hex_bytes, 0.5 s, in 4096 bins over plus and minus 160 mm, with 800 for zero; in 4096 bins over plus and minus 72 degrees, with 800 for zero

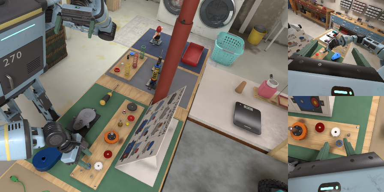R -111 820 382, 52 85 -2, -3 0 -100, 46. L -204 403 686, 3 29 -96, -100 0 -3, 110. Base. Camera 884, 12 71 69, 99 -16 0

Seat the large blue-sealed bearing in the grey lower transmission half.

7D286F88C7BB805868955800800800800800800000800800800
